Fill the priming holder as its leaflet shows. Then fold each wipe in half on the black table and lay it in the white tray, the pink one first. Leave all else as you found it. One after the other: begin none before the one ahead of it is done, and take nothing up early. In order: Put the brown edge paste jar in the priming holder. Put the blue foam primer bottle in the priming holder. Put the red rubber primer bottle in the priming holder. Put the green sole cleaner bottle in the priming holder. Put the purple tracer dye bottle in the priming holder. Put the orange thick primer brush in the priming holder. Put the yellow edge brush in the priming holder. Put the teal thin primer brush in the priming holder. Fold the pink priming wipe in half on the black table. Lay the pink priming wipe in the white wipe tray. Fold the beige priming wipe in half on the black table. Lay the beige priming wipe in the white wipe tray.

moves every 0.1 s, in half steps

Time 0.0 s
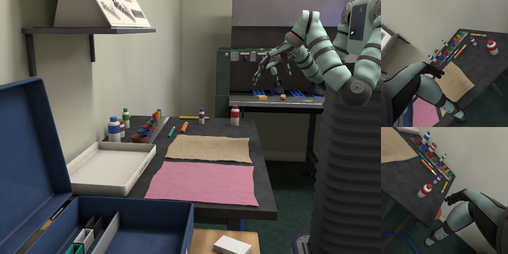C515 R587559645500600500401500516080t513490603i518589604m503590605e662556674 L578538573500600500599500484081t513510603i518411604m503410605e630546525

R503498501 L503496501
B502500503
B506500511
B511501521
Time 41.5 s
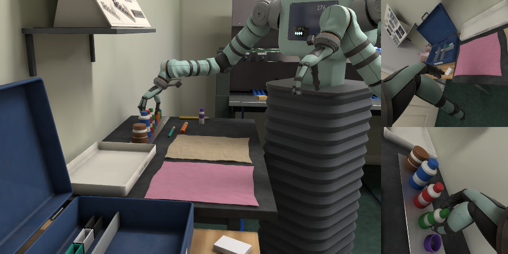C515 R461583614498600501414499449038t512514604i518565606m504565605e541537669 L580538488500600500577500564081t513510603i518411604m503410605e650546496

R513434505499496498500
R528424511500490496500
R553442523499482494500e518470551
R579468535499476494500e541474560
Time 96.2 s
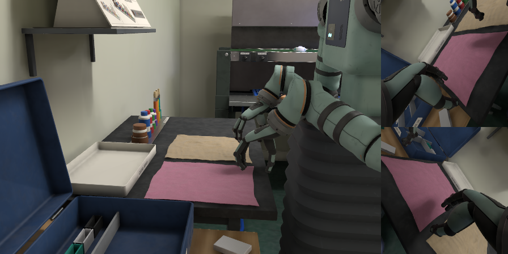C515 R547579506500600500402500481045t513510604i518569605m504569606e620555562 L542579451500600500591500458046t513490604i518431606m504432605e597548376

hold
hold
R501504502e519514475 L501504502e523516515
R500520500e544534440 L500520500e552542537
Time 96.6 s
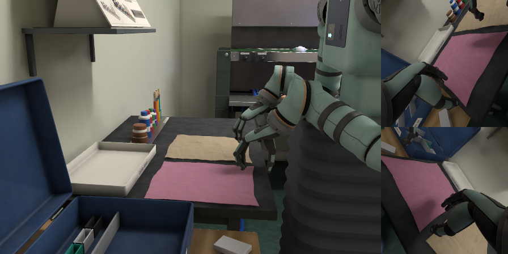C515 R547579506500600500402500480045t513510604i518569605m504569606e622556560 L542579451500600500591500458046t513490604i518431606m504432605e599550378

R502534499e553548423 L502534499e562560550
R502538499e546550422 L502538499e558564554
R500530500e539542425 L500530500e551554553
R498516501e532522429 L498516501e545536551
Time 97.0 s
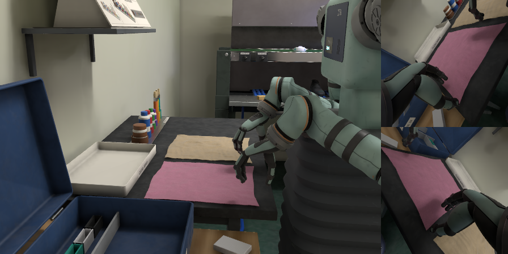C515 R548588506500600500402500481045t513510604i518569605m504569606e632566543 L542587451500600500591500458046t513490604i518431606m504432605e611562389

Re521504452 Le532514538
hold
hold
hold
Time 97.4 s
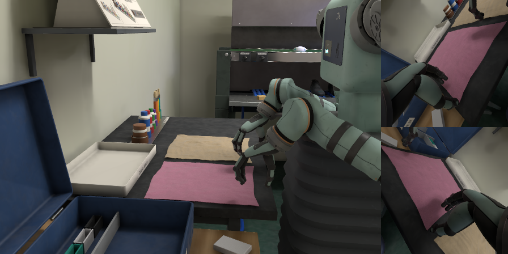C515 R547588506500600500402500481045t513510604i518569605m504569606e635567537 L542588451500600500591500458046t513490604i518431606m504432605e615564394

hold
R496514502e494500521 L492512497
R494528501500502500500e488500539 L487528495500502500500
R494534501500504500500e484500544 L484534495500504500500
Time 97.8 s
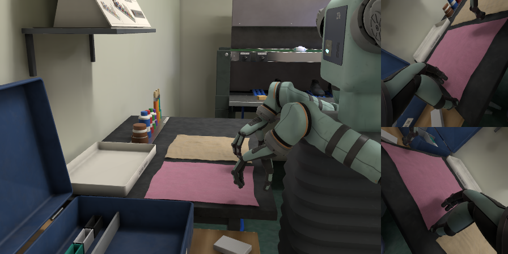C515 R547591506500600500402500481045t513510604i518569605m504569606e633567541 L540591450500600500590500457046t513490604i518431606m504432605e614564392

R494534501e489500532 L487534495
R496528500 L492528497
R498518501 L496520497
R500514500 L499516498
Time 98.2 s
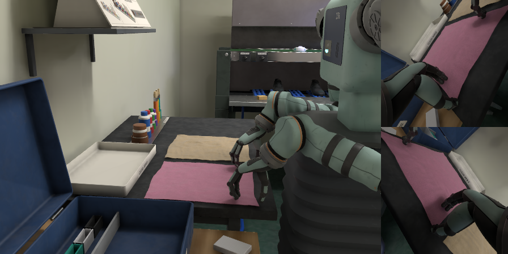C515 R546598506500600500402500482045t513510604i518569605m504569606e632567546 L538598450500600500590500456046t513490604i518431606m504432605e613563390

R500512500 L500514500
R500508500
L500502500
hold
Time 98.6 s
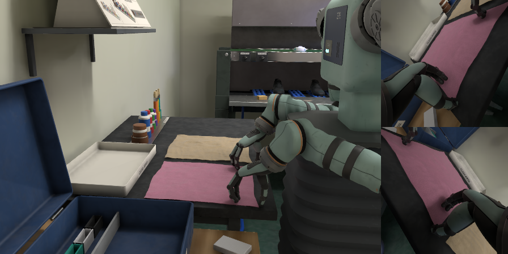C515 R546600506499600500402499482045t513510604i518569605m503569605e632567547 L538599450499600500590501456046t513490604i518432606m503432605e613563389

Li500500499m500499500
Rt500504500i500497500m500497500 L498502501t500497500i500503499m500502500
R498502501t500506500i500495500m500495500 L496502502t500495500i500505500m500505500
R496502500 L495500503i500505500
R494502501t500505500i500495500m500495500 L495500503t500495500i500505500
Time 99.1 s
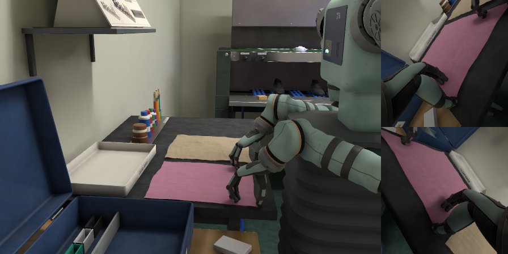C515 R545600506499600500402499482038t513514605i518566605m503566605e632567546 L537600450499600500590501456039t513487604i518435605m503435605e612563390

R496502500t500504500i500495500m500495500 L496502502t500496500i500505500m500504500
R496502500t500504500i500495500m500495500 L496502502t500496500i500505500m500504500
R496502500t500504500i500495500m500495500 L495500503t500495500m500504500
R496502500t500505500i500494500m500495500 L495502503t500495500i500505500m500504500
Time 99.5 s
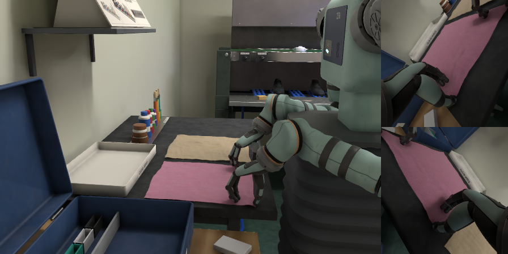C515 R544599506499600500402499482032t513517605i518562606m503561605e630567546 L536600450499600500590501456032t513484605i518440605m503439605e611564390

R494502501t500505500i500494500m500495500 L495502503t500495500i500505500m500504500
R494502501t500505500i500494500m500495500 L495502503i500505500m500504501
R496502500t500506500i500493500m500495500 L495502503t500494500i500505500m500504501
R496502500t500506500i500493500m500495500 L495502503t500494500i500506500m500505500
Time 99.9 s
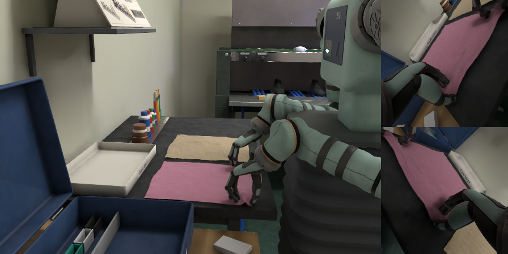C515 R543599506499600500402499482021t513523605i518557606m504556605e629567546 L535599451499600500590501456024t513481605i518444606m504444605e610564391

R496502500t500505500i500492500m500495500 L495502503t500494500i500506500m500505500
R496504500t500506500i500491499m500495500 L496502502t500493500i500506500m500505500
R496504500t500506500i500491499m500494500 L496502502t500493500i500507500m500505500
R497504499t500506500i500497499m500494500e490502507 L495502503t500492499i500507499m500505500
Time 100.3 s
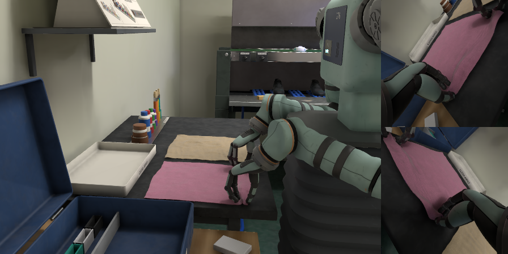C515 R541599505499600500402499483008t513529605i518551607m504550606e628568545 L534599451499600500590501456013t513475605i518450606m504449605e609564391

R497504499t500507500m500494500e488500512 Lt500492499i500508499m500505500
R498504501t500507499m500494499e491500509 L498502501t500493499i500508499m500505500
R498504501t500507498i500495499m500497499e495500504 L498502501t500494499i500502499m500506499
Rt501515494i499490497m500495497e498500501 Lt500493499m500506499
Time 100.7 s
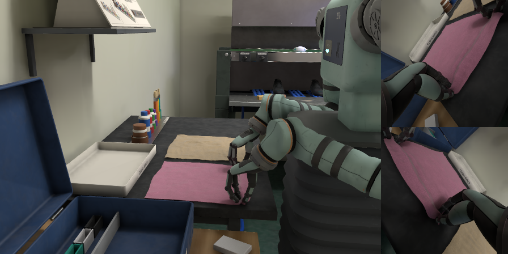C515 R541599505499600500402499482003t512531605i518548605m503547606e626568547 L534599452499600500590501456004t512471605i518454606m504455605e608565392

Rt502520491i499486495m500493496 Lt500497499m500506499
Rt502522491i499487495m500493497 Lt500498499m500505500
Lm500505500
L498502501t501493498i500503499m500501499
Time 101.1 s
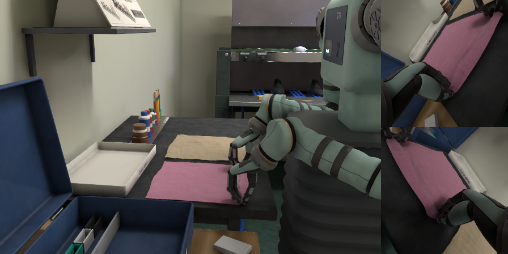C515 R541599505500600500402500482000t512533605i518545605m503545605e626568547 L534599452499600500590501456002t512471605i518453605m503459606e608565392

Lt502486496i499507498m500502498
Lt502480492i499511495m501504496
Lt502480492m501505497
hold
R496500502 L498498501m500506497
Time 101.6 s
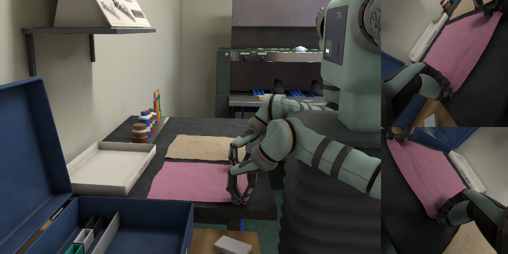C515 R541599505500600500402500482000t512533605i518545605m503545605e626568547 L534599452499600500590500456000t513466604i517455605m504457605e608565392

R490488503 L492488502
R482474504i499488495 L483474502
R470462508e458504510 L468460502t502483493
R461458510e443504519 L459456502
